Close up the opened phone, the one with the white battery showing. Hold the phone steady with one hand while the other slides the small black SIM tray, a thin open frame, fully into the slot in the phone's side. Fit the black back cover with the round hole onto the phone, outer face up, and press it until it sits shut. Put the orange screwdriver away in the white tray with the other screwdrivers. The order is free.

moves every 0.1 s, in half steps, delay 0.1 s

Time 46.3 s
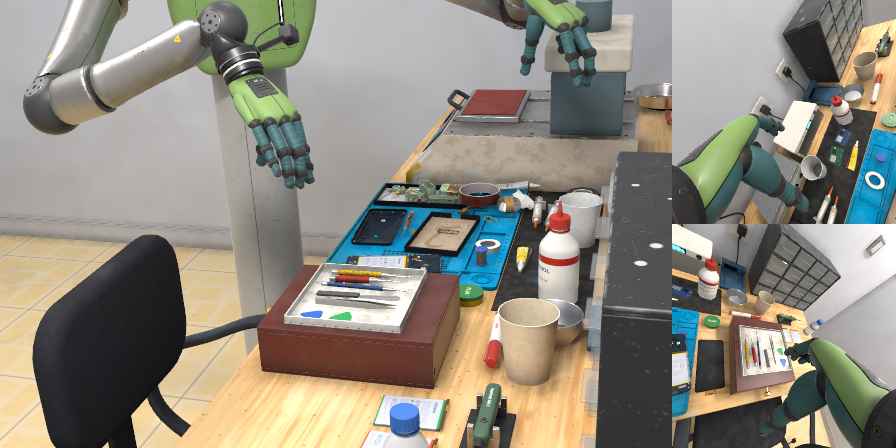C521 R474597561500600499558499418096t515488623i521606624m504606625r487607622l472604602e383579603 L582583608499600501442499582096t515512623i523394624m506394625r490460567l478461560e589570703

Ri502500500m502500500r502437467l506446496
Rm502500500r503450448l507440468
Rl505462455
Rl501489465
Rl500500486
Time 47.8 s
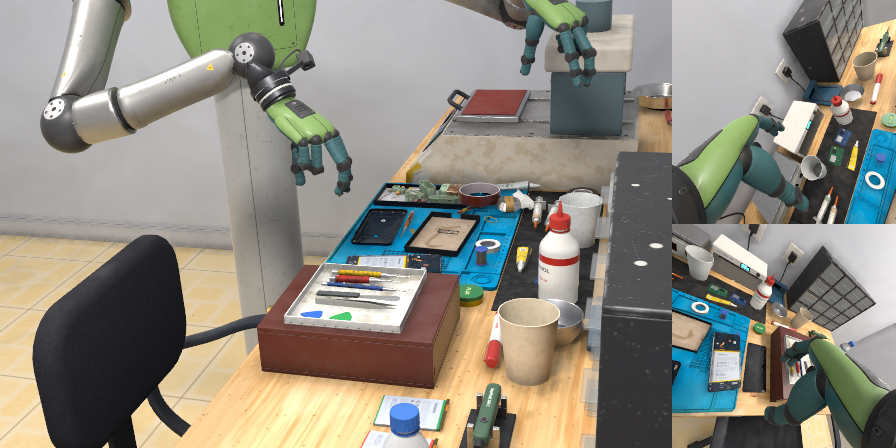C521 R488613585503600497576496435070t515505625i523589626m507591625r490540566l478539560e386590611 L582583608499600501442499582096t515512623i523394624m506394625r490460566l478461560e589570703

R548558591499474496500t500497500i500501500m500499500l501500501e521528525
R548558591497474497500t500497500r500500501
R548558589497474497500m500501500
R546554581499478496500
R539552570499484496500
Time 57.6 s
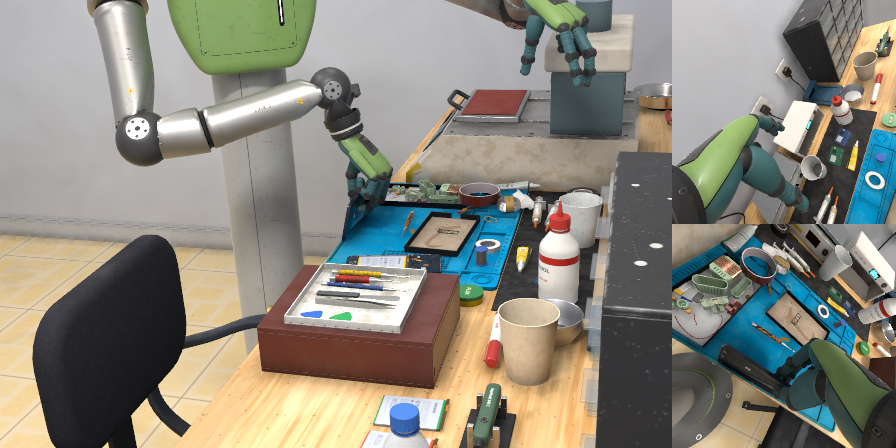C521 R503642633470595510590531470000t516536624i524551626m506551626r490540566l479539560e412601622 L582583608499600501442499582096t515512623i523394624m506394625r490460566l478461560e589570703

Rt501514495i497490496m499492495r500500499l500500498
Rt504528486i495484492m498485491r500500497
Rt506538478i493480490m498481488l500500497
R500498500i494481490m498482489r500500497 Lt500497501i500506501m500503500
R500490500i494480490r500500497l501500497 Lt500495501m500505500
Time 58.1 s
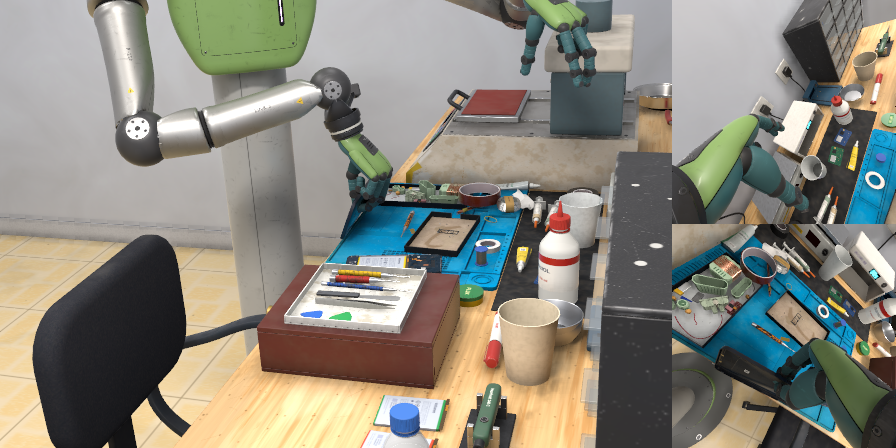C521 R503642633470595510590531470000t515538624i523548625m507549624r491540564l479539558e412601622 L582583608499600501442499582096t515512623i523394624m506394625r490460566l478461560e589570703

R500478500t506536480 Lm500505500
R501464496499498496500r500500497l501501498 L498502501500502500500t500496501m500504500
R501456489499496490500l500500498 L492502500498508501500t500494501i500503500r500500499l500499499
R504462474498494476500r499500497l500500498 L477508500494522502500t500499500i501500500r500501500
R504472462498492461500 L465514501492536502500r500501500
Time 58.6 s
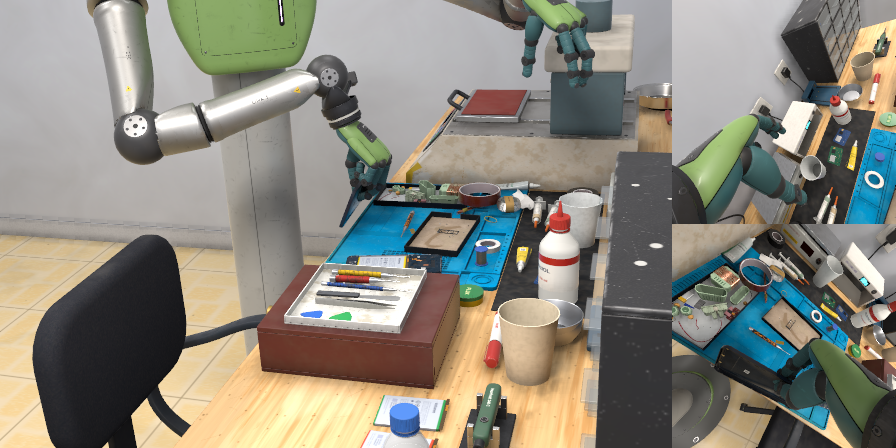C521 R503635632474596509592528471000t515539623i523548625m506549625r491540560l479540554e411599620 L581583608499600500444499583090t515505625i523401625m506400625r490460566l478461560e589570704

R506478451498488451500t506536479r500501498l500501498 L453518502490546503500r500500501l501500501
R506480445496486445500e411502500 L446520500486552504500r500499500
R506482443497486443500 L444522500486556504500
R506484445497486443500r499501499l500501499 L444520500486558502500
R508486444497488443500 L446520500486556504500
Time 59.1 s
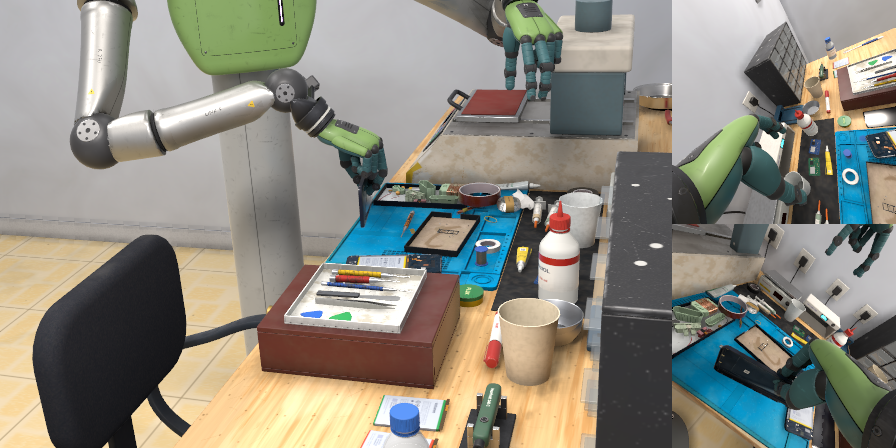C521 R506628619517598505597484482000t515539623i523548625m506549625r491541557l479541552e391600619 L568587608494599491484508598090t515506624i524400625m506400625r490460566l479461560e582580711

R508488444496488445500 L448522499486554504500
R506490459498492461500r500502499e468466473 L463516499490538503500
R504494474498496478500e484466469 L479508499494520502500
R503496487498498486500e492466469 L488504501498514501500
R502498491499498488500 L490504501498512501500
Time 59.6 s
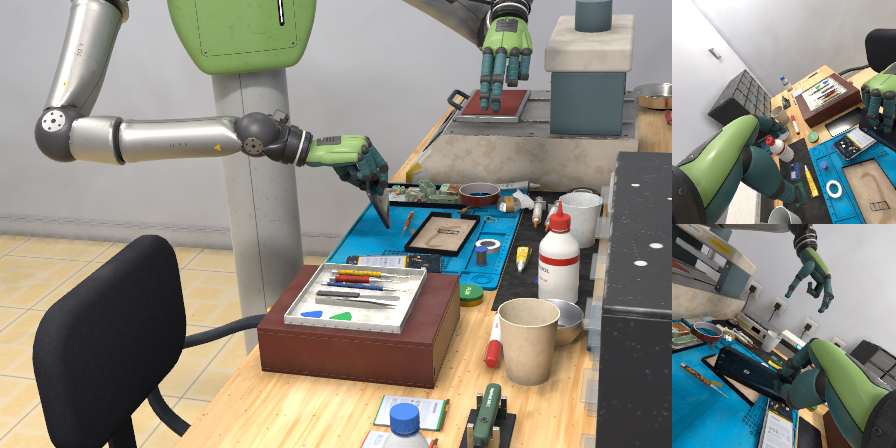C521 R509625607553585506585448492000t515539623i523548625m506549625r490543556l478542551e380594615 L557592608488598485523518596090t515506624i524400625m506400625r490460566l479461560e579584714

R507496494501496487500e504444453 L489504499498512501500
R514494498501494487500e525396421 L487506499498512501500
R502498485499498490500e540360407 L489506499496512501500
R491502473497500490500e535384435 L490504501496512501500
R492500477499498490500e527434468 L488504501498512501500
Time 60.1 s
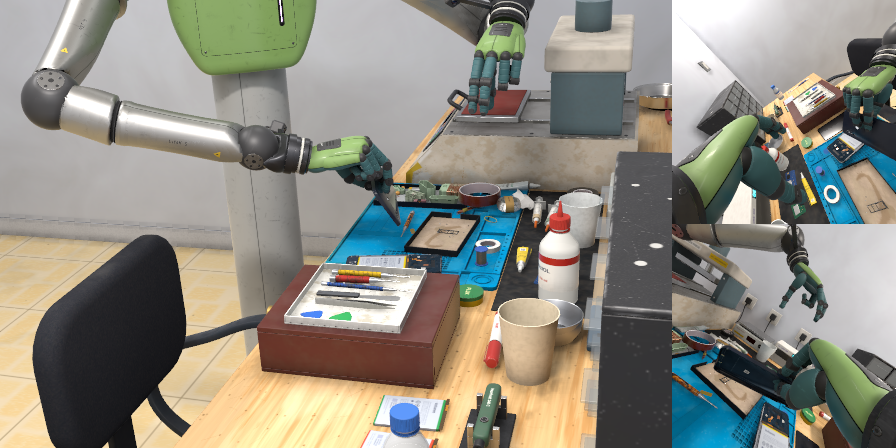C521 R512624606561579508579439495000t515539623i523548625m506549625r490543556l478542551e384572599 L554593608486598484533519592090t515506624i524400625m506400625r490460566l479461560e578585713

R502496477499496480500e532462481 L477508500496522501500
R510490458498492461500 L460516498490538503500
R511488446497486449500 L450520497488552503500
R511488446496484445500e552546515 L446522498486556504500
R509490454496488452500e542566526 L444522498486556504500
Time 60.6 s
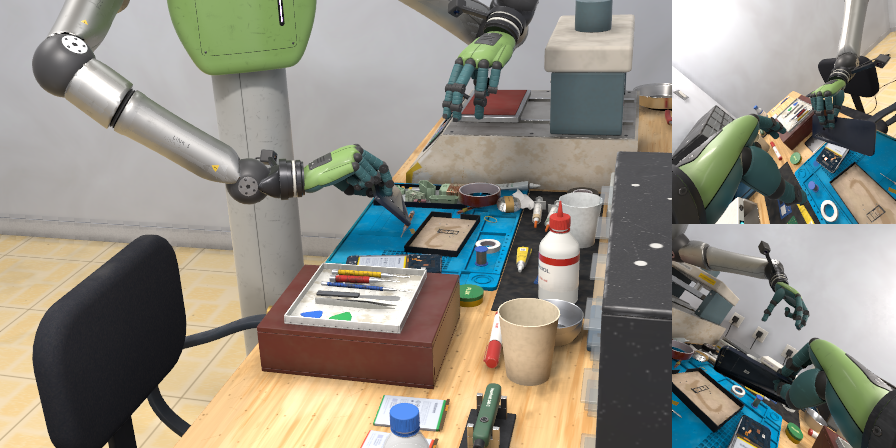C521 R512621595580559510559419500000t515539623i523548625m506549625r490543556l478542551e394563594 L545596608479596483558526577090t515506624i524400625m506400625r490460566l479461560e578586711

R505494466499492463500e538558527 L442522499486558504500
R505496478498496478500e529536517 L443522496486558504500
R504498491499498490500 L445522496486556504500e482526441
L448524497488552503500
L451530496490542503500
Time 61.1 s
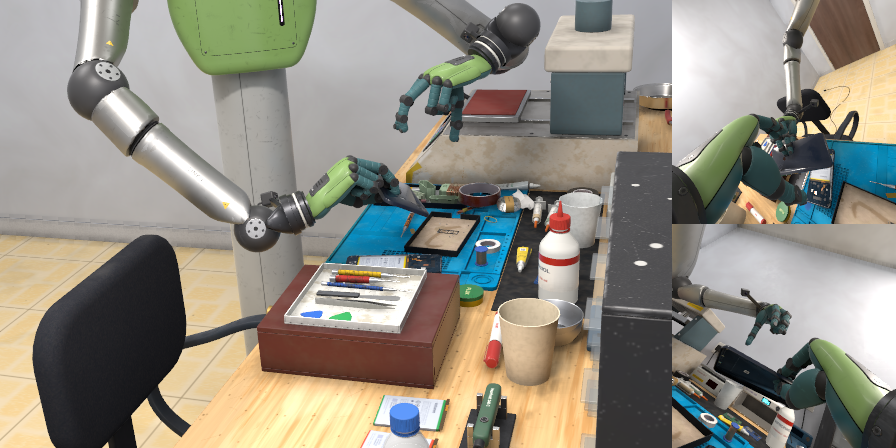C521 R514619587593534516534406506000t515539623i523548625m506549625r490543556l478542551e403574599 L530602607467593485587536534090t515506624i524400625m506400625r490459566l479461560e575591698

L462538496494528502500
L470544495498514501500
L480542495
L487534497
L493520498
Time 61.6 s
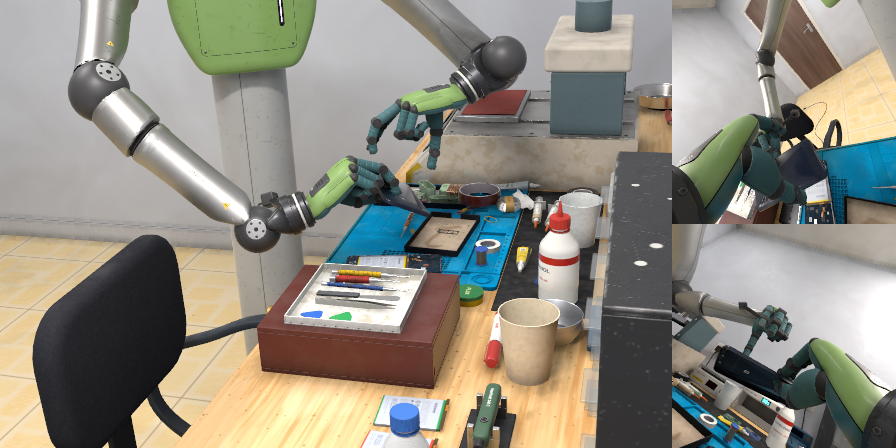C521 R514619587593534516534406505000t515539623i523548625m506549625r490543556l478542551e403574599 L520610607463592489592538511090t515506624i524400625m506400625r490459566l479461560e570597691

L498508499
hold
hold
hold
L499506498500502506500
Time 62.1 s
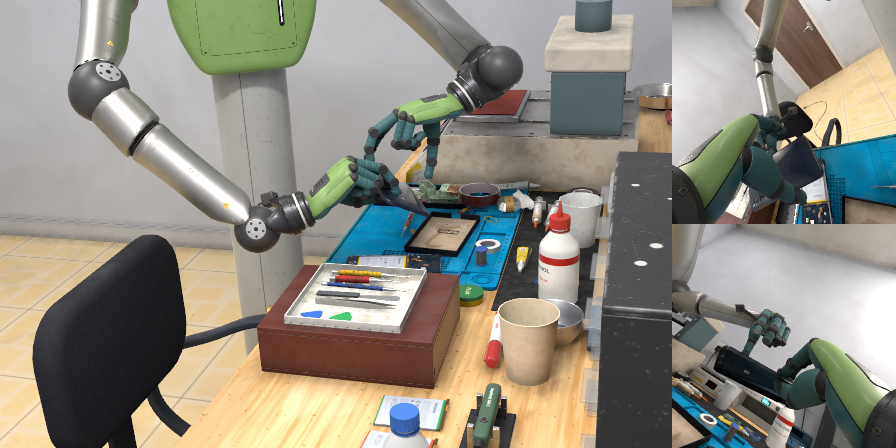C521 R514619587593534516534406505000t515539623i523548625m506549625r490543556l478542551e403574599 L519614606463592489592538511090t515506624i524400625m506400625r490459566l479461560e569598691

L499514496501506512500
L497522497502506514500
L493526496501504512500
L489526499
L489522497501502502500
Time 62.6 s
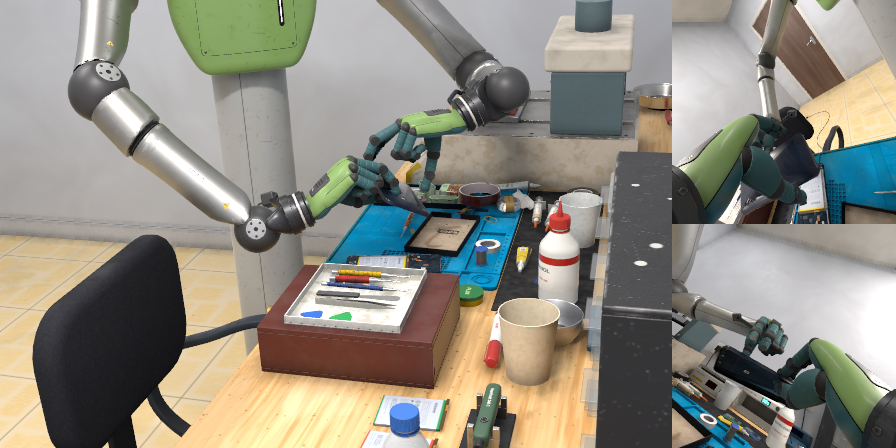C521 R514619587593534516534406505000t515539623i523548625m506549625r490543556l478542551e403574599 L518618605454588491588547509090t515506624i524400625m506400625r490459566l479461560e566600690

L493518498
L496512499
hold
hold
hold
L500498500501502496500
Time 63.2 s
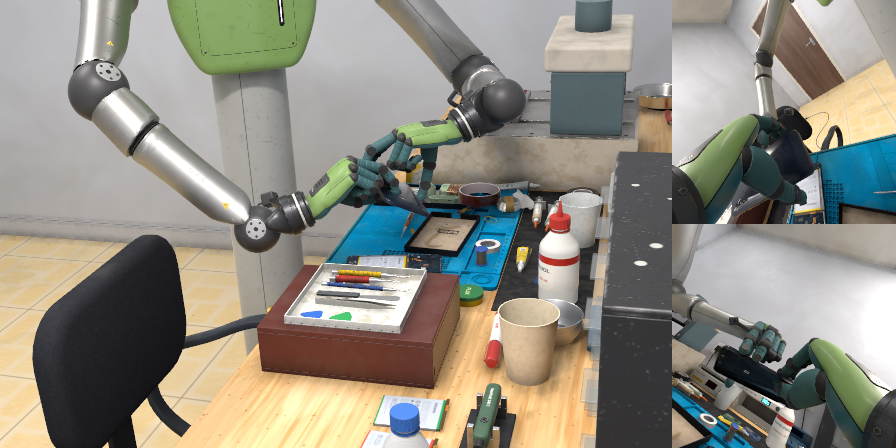C521 R514619587593534516534406505000t515539623i523548625m506549625r490543556l478542551e403574599 L516622605453588491588547508090t515506624i524400625m506400625r490459566l479461560e564602690

L501496502502502491500
hold
hold
L502500499
hold
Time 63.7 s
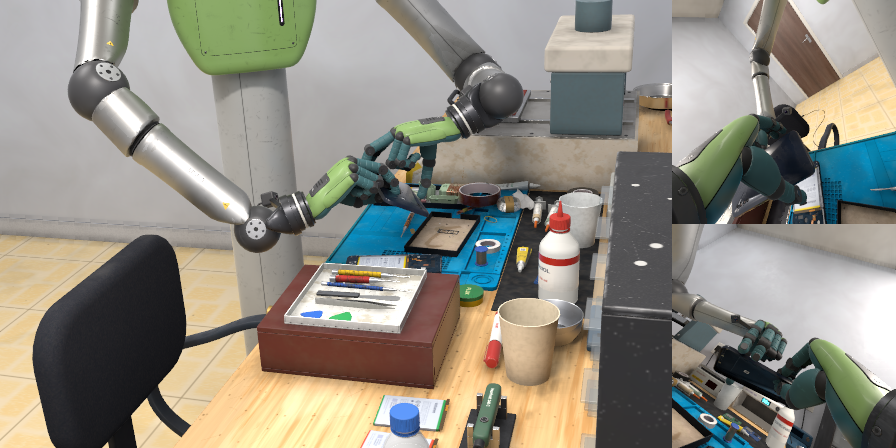C521 R514619587593534516534406505000t515539623i523548625m506549625r490543556l478542551e403574599 L516622605457590493590544507090t515506624i524400625m506400625r490459566l479461560e565601689

Lt500497500i500503500m500503500
Lt500491500i500509500m500508500
Lt500488500i500512500m500512500
Lt500489500i500511500m500512500
Lt500497500i499501500m500501500r500500499l500500499
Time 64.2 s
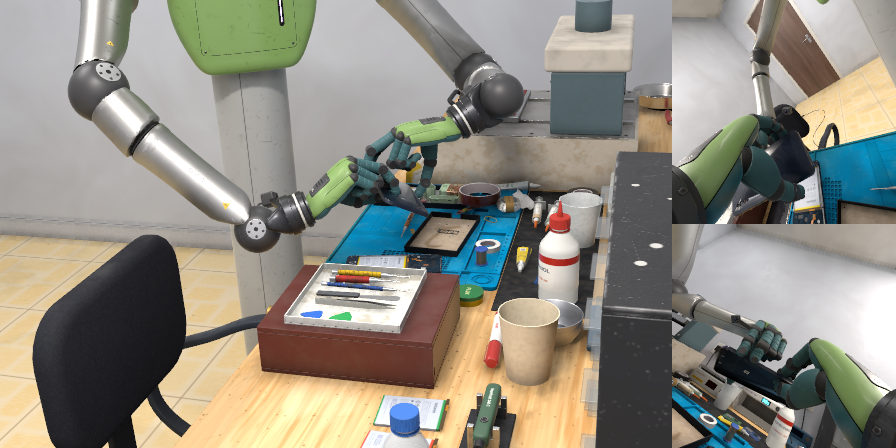C521 R514619587593534516534406505000t515539623i523548625m506549625r490543556l478542551e403574599 L516622605456590493589544507078t515500624i524407625m506406625r490459566l479461560e565601689

Lt501488501i499503501m500503500r500500497l500500497
Lt501479500i499507501m500507499
Lt501479500i499510501m500509499r500500497l500500497
Lt500478499i499513500m500512499r500500497l501500498
Ri494482491m498483490 Lt500479499l501499498
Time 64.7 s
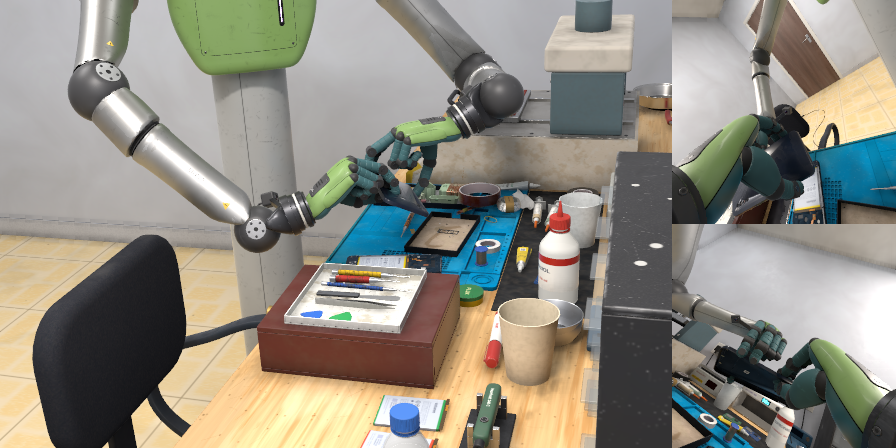C521 R514619587593534516534406505000t515539623i523548625m506549625r490543556l478542551e403574599 L516622605456590493589544507071t516495625i524409626m506409625r490460562l479460556e565601689

Lr500500497l500499498
Ll500500498
Lr500500497l500500498
Rt504529486i495487494m498487492
Rt501510496i498495498m499495497 Lr499499498l500499498
Rt500499500i500501500m500501500
Rt500499500
Rt500499500i500502501m500502500 Lr500499499l500499499
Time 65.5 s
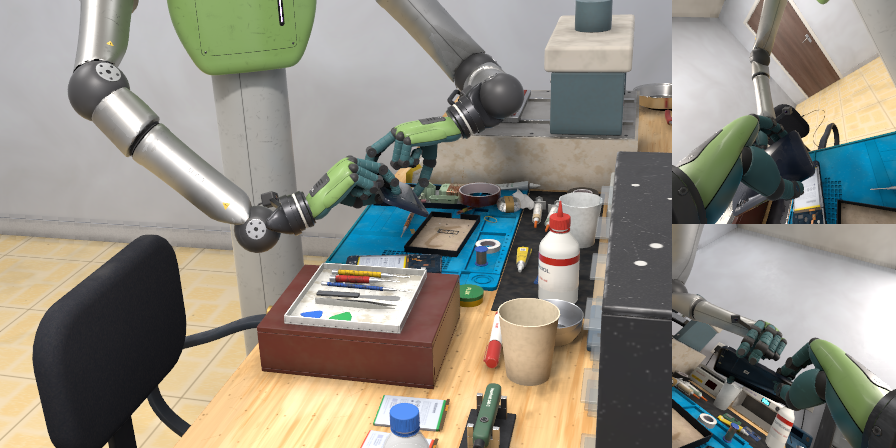C521 R514619587593534516534406505000t515537624i524549625m506549625r490543556l478542551e403574599 L516622605456590493589544507071t516496625i524410626m506409625r490459557l479459552e565601689

Rt500499500i500502501m500502500
Rt500495500i500507501m500508500r500499501l500499501
Rt500490500i500513500m500513500r500499502 Lr500499499
Rt500486500i500517499m500517500r500498506l501498505
Rt500484500i500519499m500518500r500499504l501499504
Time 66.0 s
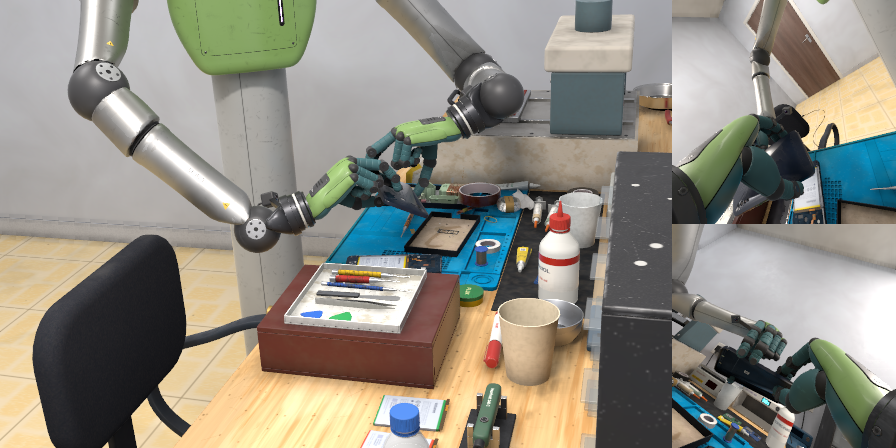C521 R514619587593534516534406505006t515533624i524553627m506555625r490542556l478541551e403574599 L516622605457590493589544507071t515496625i524410626m506409625r490458556l478458551e565601689

Rt500490500i500514499m500512500l501498504
Rt500496500r500498503l501499503
Rr500498503
Rt500501500r500499503l500500502
Rr500500502
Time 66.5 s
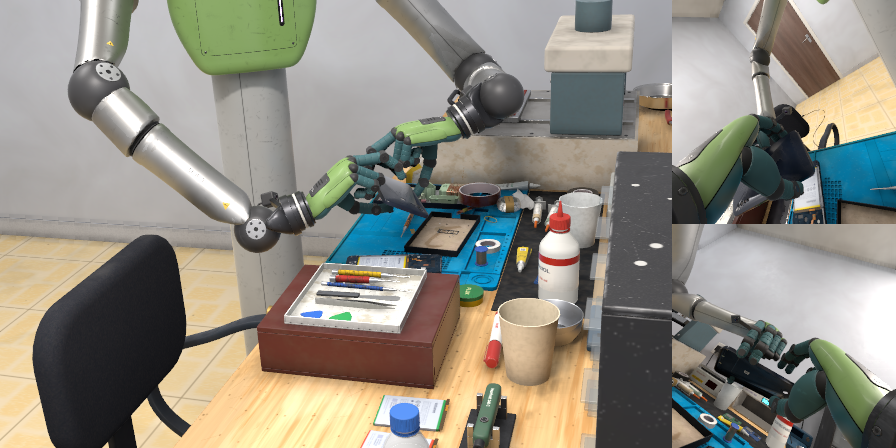C521 R514619587593534516534406505043t515517624i524575625m506575625r490539563l479538558e403574599 L516622605457590493589544507071t515496625i524410626m506409625r490458556l478458551e565601689

Rl500500501
Rr500501501l500501501
Rr500501501
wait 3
R496498499
R489496499
R474490496
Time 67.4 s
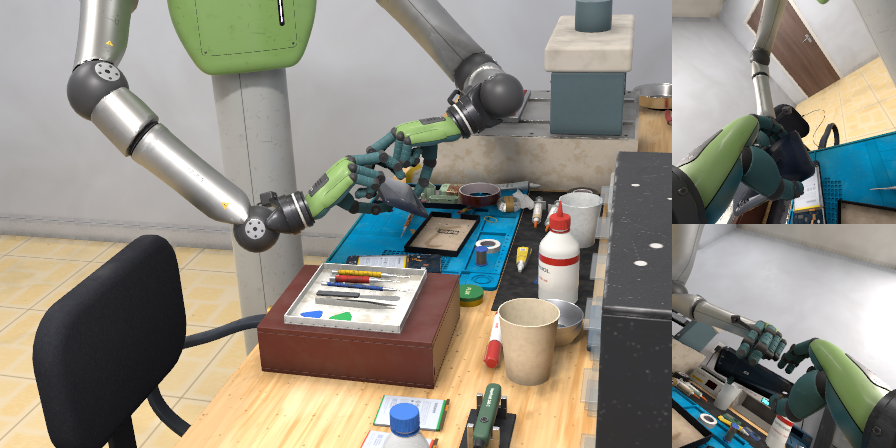C521 R514619587593534516534406505042t515518624i524575625m506575625r490540566l479539560e402574599 L516622605456590493589544507071t515496625i524410626m506409625r490458556l478458551e565601689

R461486494
R452486490501502504500
R447490487503504510500
R444500484504510524500 L498500501502496499500t499478499i500511500r500499500
R444512482506516538500e427442488 L496502499503490497500
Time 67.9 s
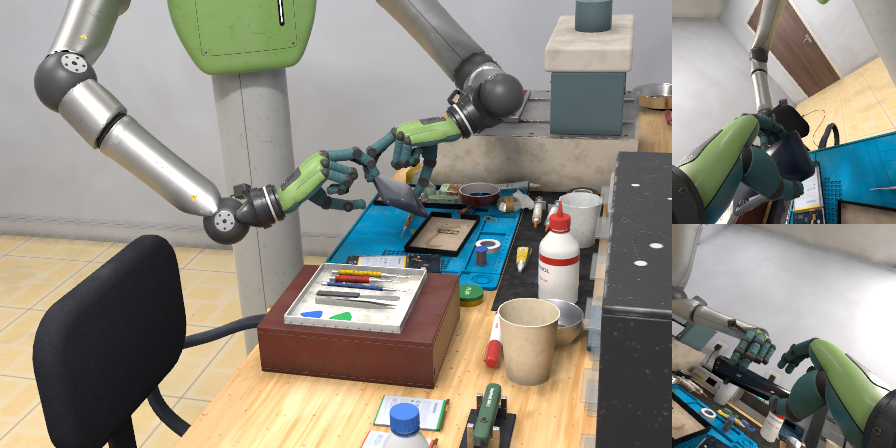C521 R502616585591539513539408503042t515518624i524575625m506575625r490540566l479539560e391569597 L516622605456590493589544508071t515496625i524410626m506409625r490458556l478458551e565601689

R441518480506520548500e429434490 L494506500507476494500
R441522478505522552500e431436495 L492510500510462491500
R444524477503524553500 L490514501512452489500
R446524477502524553500 L487514499512446489500
R449522478499522552500 L487512499512446489500t502478499
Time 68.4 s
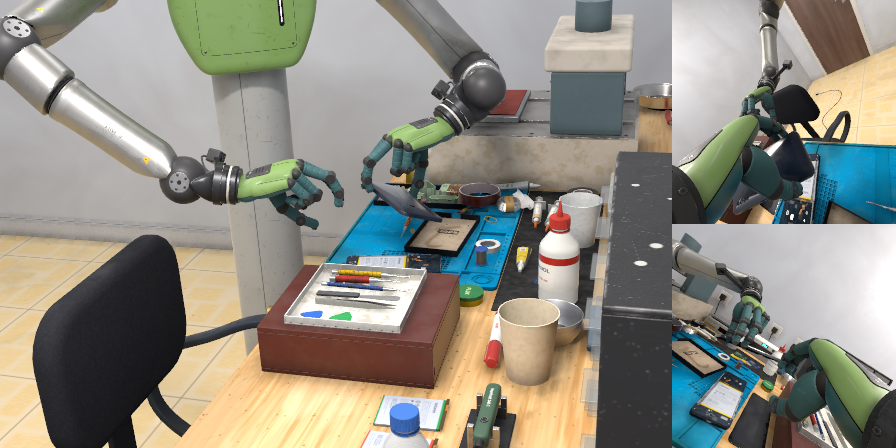C521 R487622579569572501572431489042t515518624i524575625m506575625r490540566l479539560e372554596 L515624605465593489587537534071t514496625i524410626m506409625r490457556l478458551e565601697

R452522484498520548500 L487512499512448489500
R462520487500518539500 L487514497512450489500e472518528
R468516488499514529500 L487516497513448488500e458530519
R479510489498508517500 L487516497513444488500e444536515
L487516497513442488500e430542508
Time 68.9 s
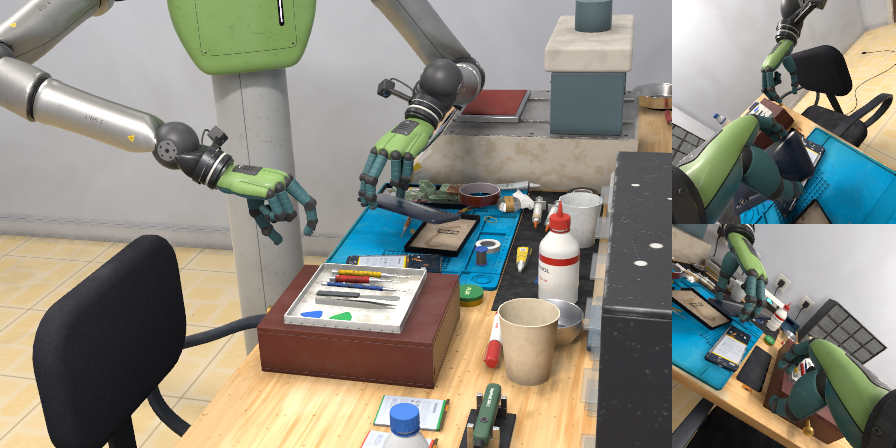C521 R474628574534593491590464474042t515518624i524575625m506575625r490540566l479539560e359563604 L511629604484598488558520579071t515496625i524410626m506409625r490457556l478458551e560605706

R499502498 L489516497513444488500e419544498
L487516497515444486500
L489514499512454489500
L493510498508468492500
R500500500 L498506499505482495500
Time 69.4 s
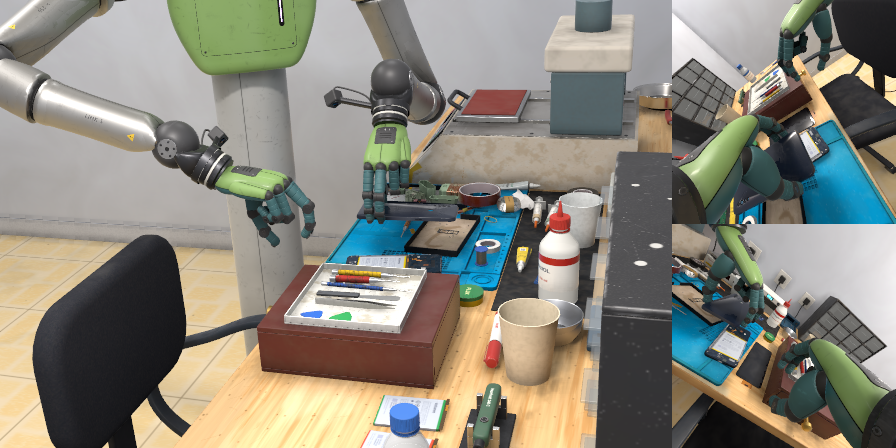C521 R473629574533594490590465474042t515518624i524575625m506575625r490540566l479539560e359564605 L509632604498600494516506598071t515496625i524410626m506409625r490457556l478458551e539616706

Lt503478499m499511499
hold
hold
L492510492502500499500
L485520481
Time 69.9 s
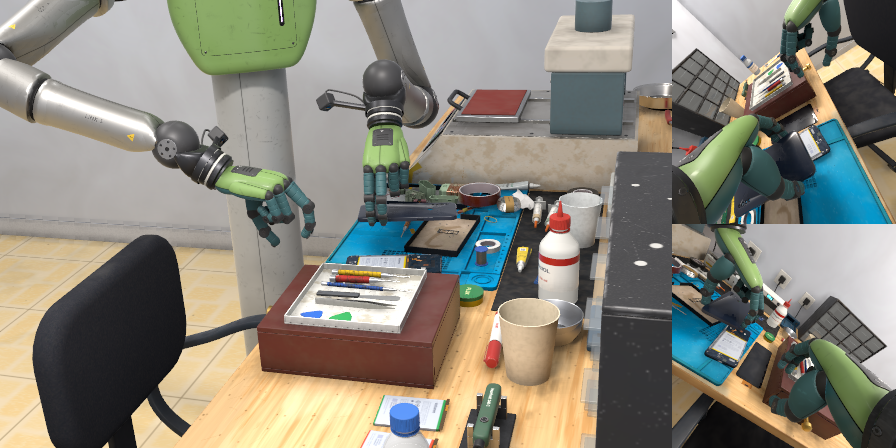C521 R473629574533594490590465474042t515518624i524575625m506575625r490540566l479539560e359564605 L509633604500600496511504599071t516496625i524410626m505410625r490457556l478458551e535617705

R500500500501500502500 L475530469501502498500
L470538462503502497500t500478499
L470542464
L478540471
L488536485
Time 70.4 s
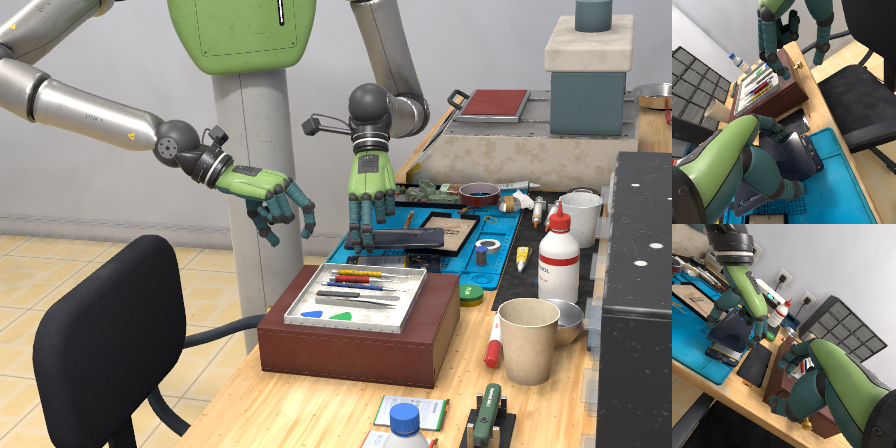C521 R473629574533594491590466474042t515518624i524575625m506575625r490540566l479539560e359564604 L502641596501600498512502599071t516496625i524410626m505410625r490457556l478458551e530619698

L495532495
L498526501
L500516500
L502508499
hold
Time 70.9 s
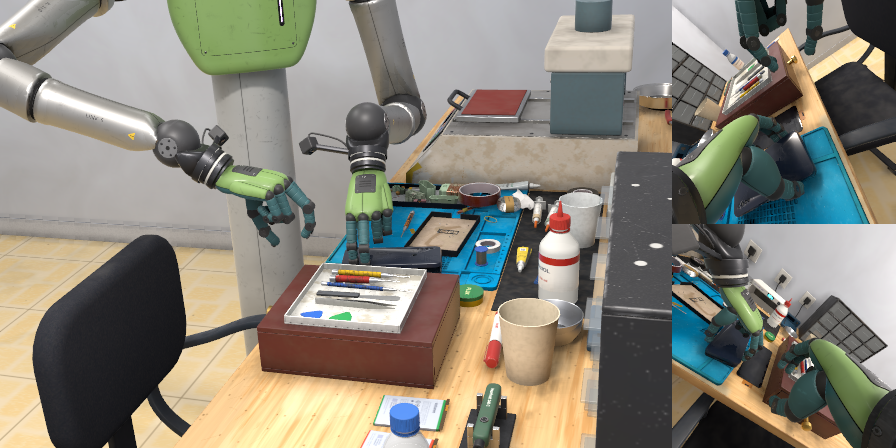C521 R473629574533594491590466474042t515518624i524575625m506575625r490540566l479539560e359564604 L500649594501600498512502599071t516496625i524410626m505410625r490457556l478458551e528620698

Lt499478499m500511499
hold
L500500500502500499500
L500504500
L501508498504502499500
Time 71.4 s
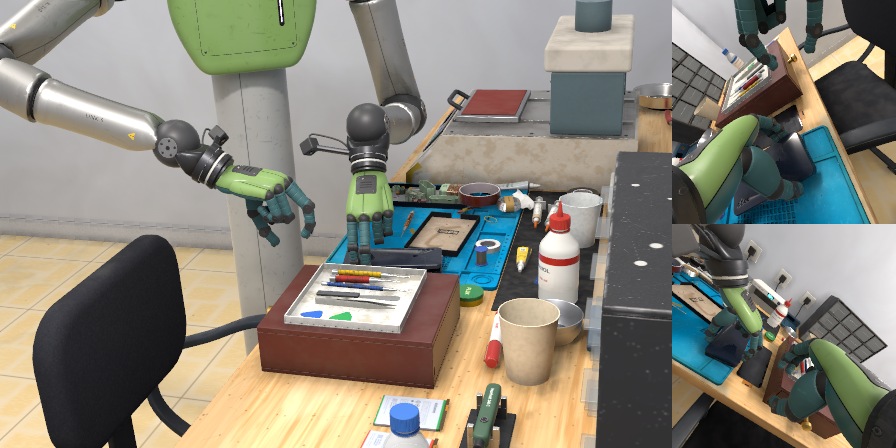C521 R473629574533594491590466474042t515518624i524575625m506575625r490540566l479539560e359564604 L501649594501600499512501599071t515496625i524410626m506409625r490457556l478458551e528620698

L502510499
L502510499
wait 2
Lt501483499i499508500m500508499
Lt500494500i500503500m500503500
Lt500501500i500499500m500499500
Lt500501500i500499500m500499500
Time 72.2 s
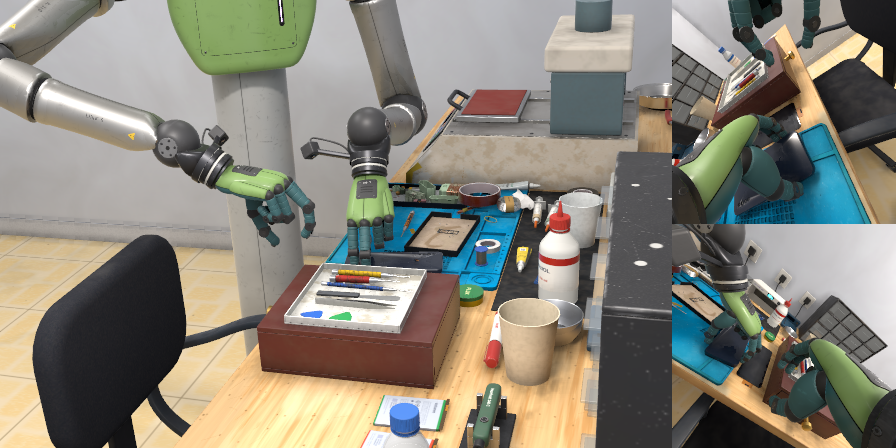C521 R473629574533594491590466474042t515518624i524575625m506575625r490540566l479539560e359564604 L501651594502600500513500599072t515497624i524410625m506409625r490457556l478458551e529620697

Lt500501500i500498500m500498500
Lt500502500i500498500m500498500
Lt500505500i500495500m500495500r500501501l500501501
Lr500500503l500500503
Lr500501504l500501504
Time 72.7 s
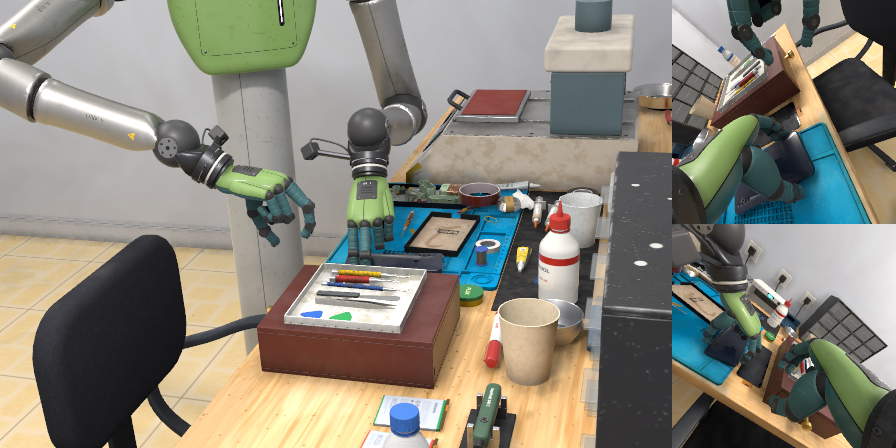C521 R473629574533594491590466474042t515518624i524575625m506575625r490540566l479539560e359564604 L501651594502600500513499599080t515501624i524406625m506405625r490457556l478458551e529620697

Lr500503505l501503504
Lr500502506l501502505
L501502498501502502500m501500500
L503506497499502504500
Lr500500502l500500502
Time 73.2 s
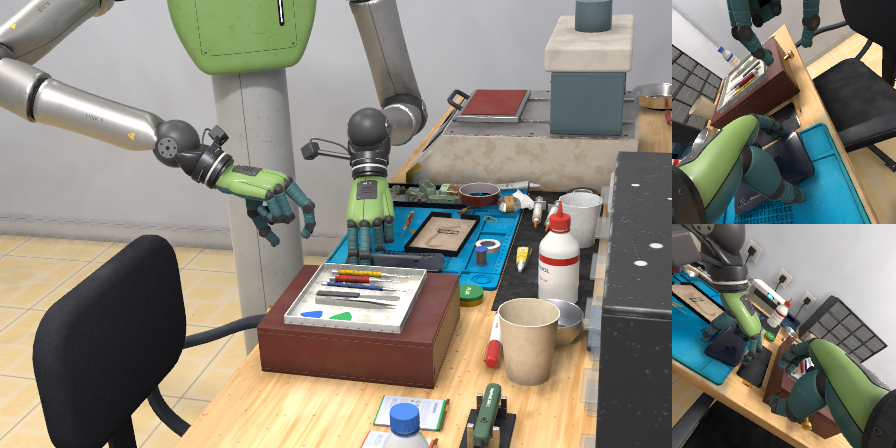C521 R473629574533594491590466474042t515518624i524575625m506575625r490540566l479539560e359564604 L501651594501600500513499599085t515503624i524403625m506403625r490460564l479461558e529619697

hold
hold
Lt500495500i500506500m500506500
Lt500489500i500512500m500511500
Lt500489500i500511500m500512500
Lt500498500i499500500m499500500l500500499
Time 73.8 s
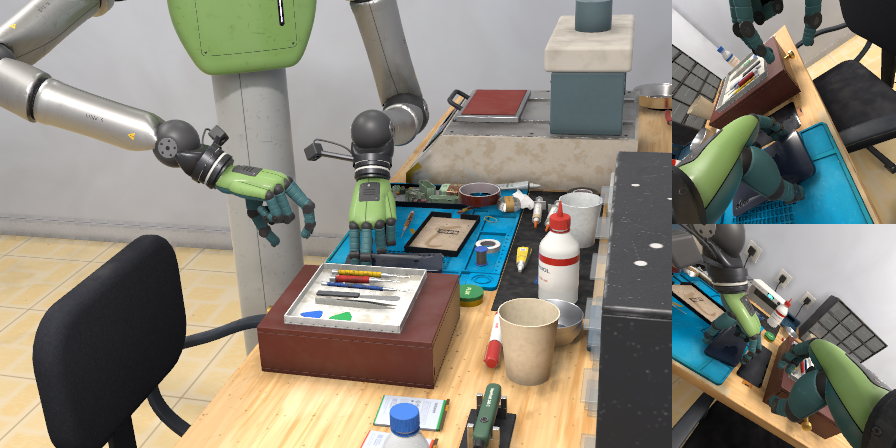C521 R473629574533594491590466474042t515518624i524575625m506575625r490540566l479539560e359564604 L501652593500600500514500599075t515498625i524409625m507408625r490460566l479461560e529619697

Lt501494501i499500501m500501500r500500498l500500498
Lt501491501i499502501m500502500r500500497l501500497
Lt500489500i500507500m500506499
Lt500489500i500508500m500507499r500500497l501499497
Lr500500497
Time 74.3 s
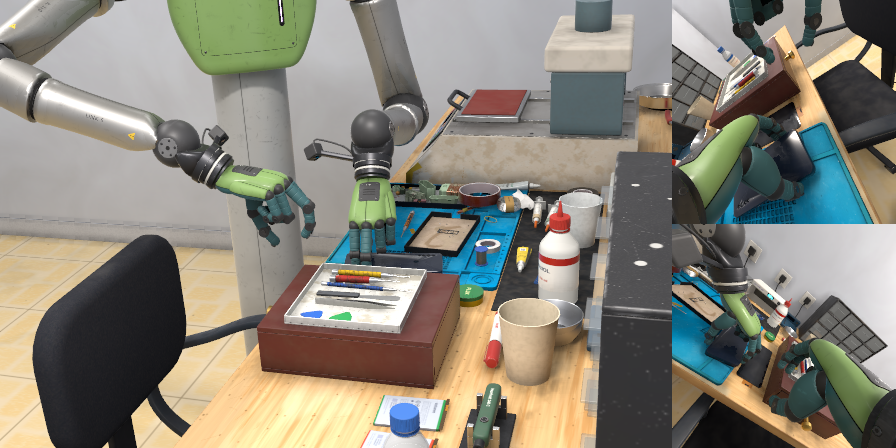C521 R473629574533594491590466474042t515518624i524575625m506575625r490540566l479539560e359564604 L501652593500600500514500599073t515496625i523409626m506408625r490460563l479461557e529619697

Lm500506500r500500497l500500498
Lr500500497l500500498
L500500500500502500500
L500500500500506500500t500489500r500499497l500499498
L500500500500510500500
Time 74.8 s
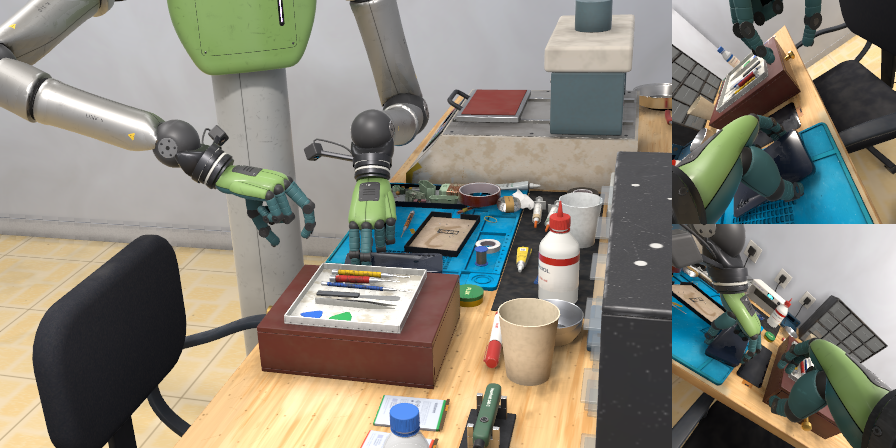C521 R473629574533594491590466474042t515518624i524575625m506575625r490540566l479539560e359564604 L501652593500600500514500599072t515497625i524410625m507409625r490460559l479460554e530619697

L500500500500516500500
L500500500500524500500t499489500m500505500r499499499l500499499
L500500500500528500500
L499500498500528500500
L499500498500524500500i500506500r500499499l500500499
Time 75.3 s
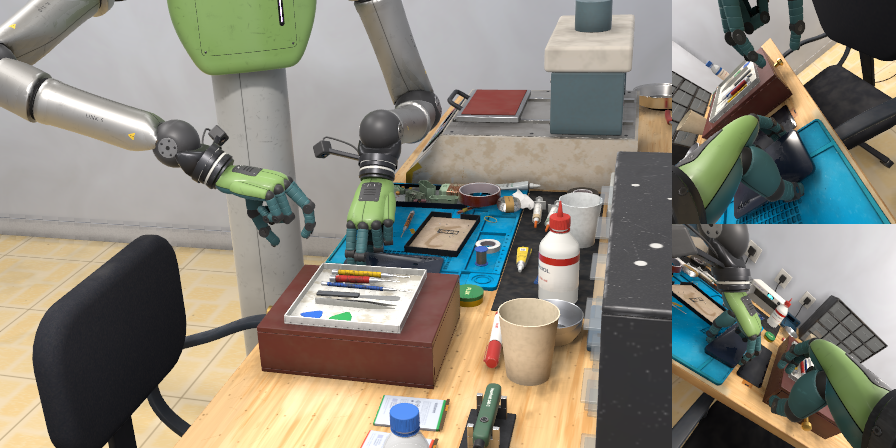C521 R473629574533594491590466474042t515518624i524575625m506575625r490540566l479539560e359564604 L501652594500600500528500596072t515497624i524410625m506410625r490459557l478459552e537617696

L500500500501518502500
L500500500500510500500
L500500500500504500500
hold
hold
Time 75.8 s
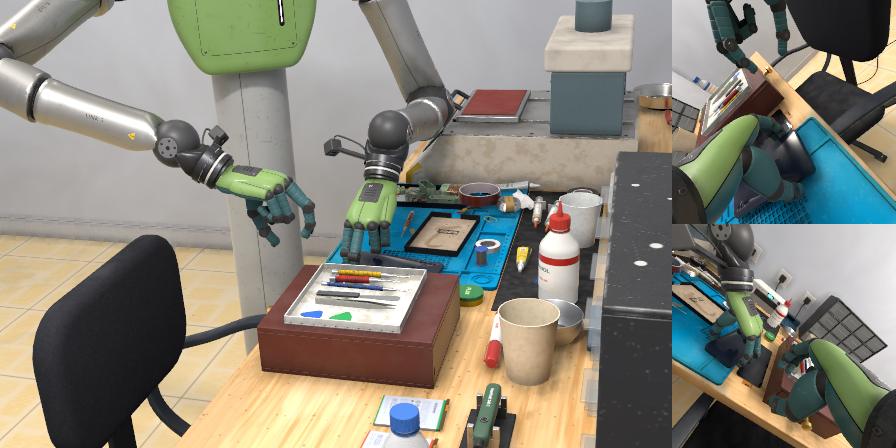C521 R473629574533594491590466474042t515518624i524575625m506575625r490540566l479539560e359564604 L501652593500600499544500590072t515497624i524410625m506410625r490458556l478458551e542615693

hold
Lt500494500i500503500m500502500
Lt501500500i499500500m500501500
Lt500501500i500499500m500499500
Lt500501500i500498500m500498500
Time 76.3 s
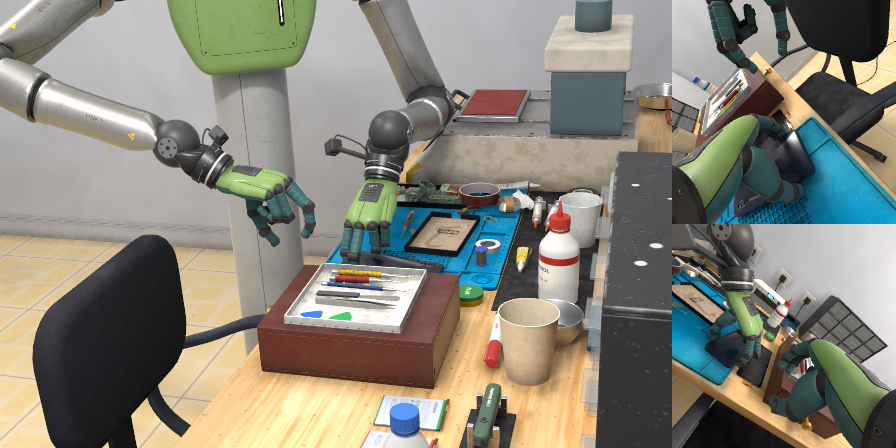C521 R473629574533594491590466474042t515518624i524575625m506575625r490540566l479539560e359564604 L501652593500600500544500590074t514499624i523409625m507409625r490458556l478458551e542615693

Lt500502500i500498500m500497500
Lt500502500i500497500m500497500
Lt500507500i500492500m500493500r500500503l500501503
Lt501505500i500493500r500501504
Li500496500r500503504l501502506
Lr500501505
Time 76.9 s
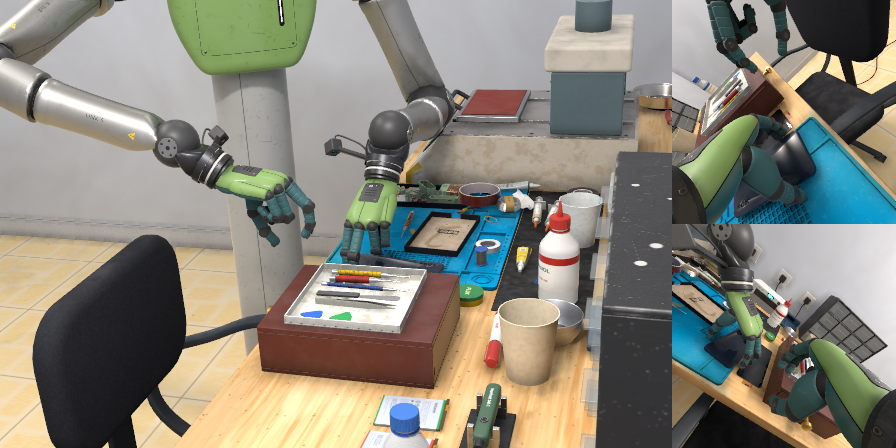C521 R473629574533594491590466474042t515518624i524575625m506575625r490540566l479539560e359564604 L501652594500600500544500590089t514505624i524401625m507402625r490458559l478459553e542615693

Ll500500503
Lr500500504l500500502
L500496500r500500502l500500502
L500492500r500500502
L500482500l501500501
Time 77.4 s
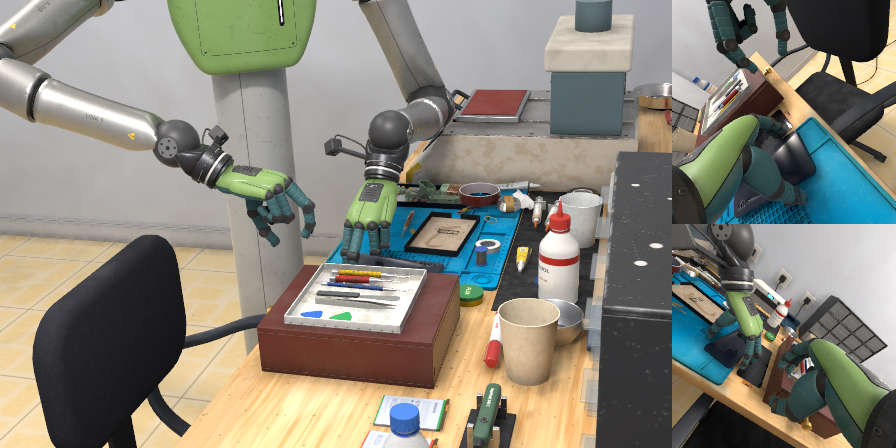C521 R473629574533594491590466474042t515518624i524575625m506575625r490540566l479539560e359564604 L501652594500600500544500590090t515505624i524400625m507401625r490460565l478461558e542615693

L500470500
L499456498
L499446498
L500448500
L500460500
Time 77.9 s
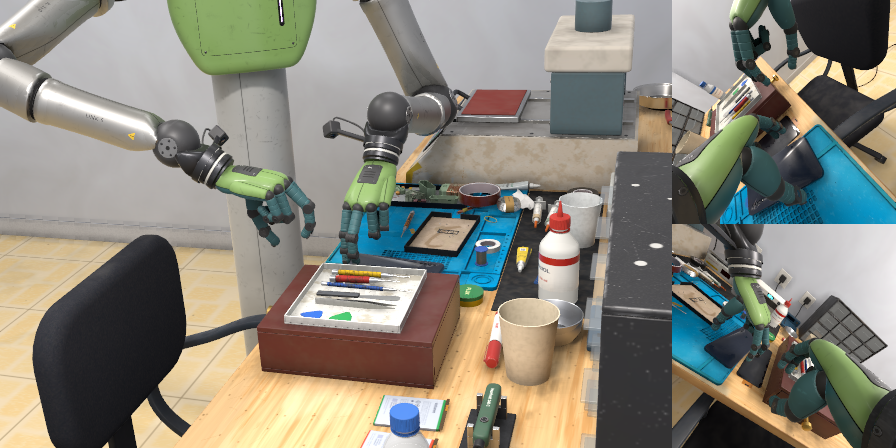C521 R473629574533594491590466474042t515518624i524575625m506575625r490540566l479539560e359564604 L501642593500600499544500590090t515505624i524400625m507401625r490459566l479461559e543615691

L500474500
hold
hold
hold
Lt500501500m500501500
Lt500502500i498498500m499514498
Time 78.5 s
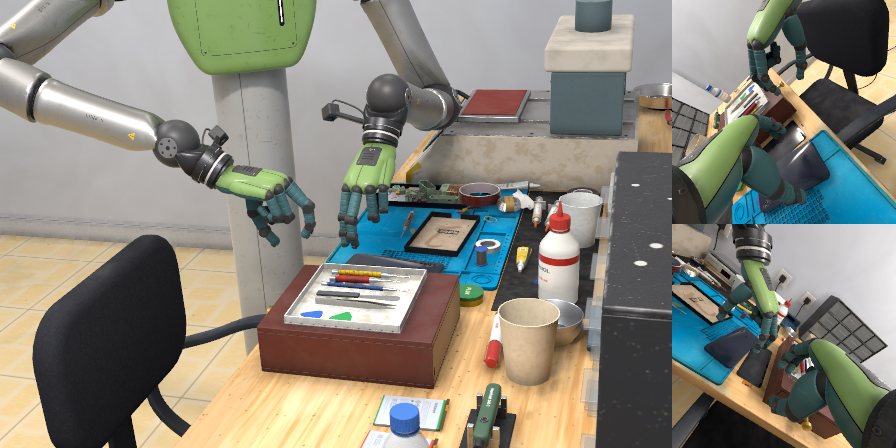C521 R473629574533594491590466474042t515518624i524575625m506575625r490540566l479539560e359564604 L501637594500600500544500590090t515505624i524400625m507401625r490459566l479461559e544614689

Lt500504499i495496499m498541483
Lt500505499i493495499m499551461
Lt500505499i494496499m501536455
Lm501514469
Lm501503487
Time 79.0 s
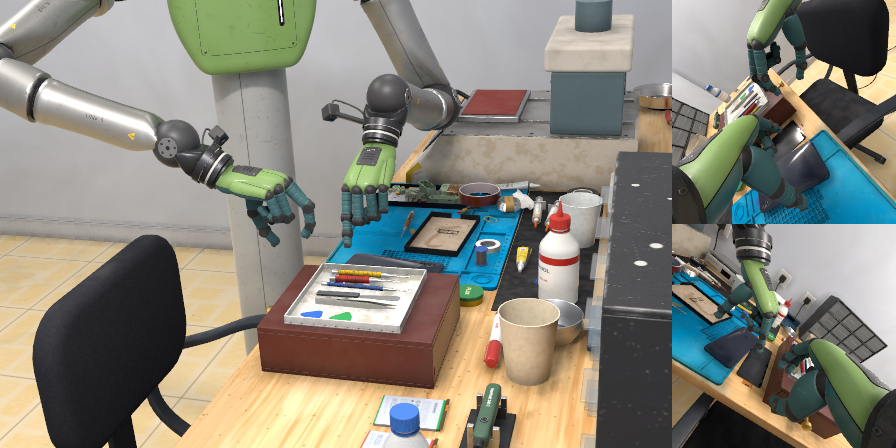C521 R473629574533594491590466474042t515518624i524575625m506575625r490540566l479539560e359564604 L501637594500600500544500590072t515511623i517394624m505454588r490459566l479461559e544614689

Lm500501495
Lm500500498
hold
Rt509505501i500508500m500503501r500500501
Rt537524495i501524499m500520503r500498510l500500502
Rt552544481i502551485m499545499r497518544l498504524
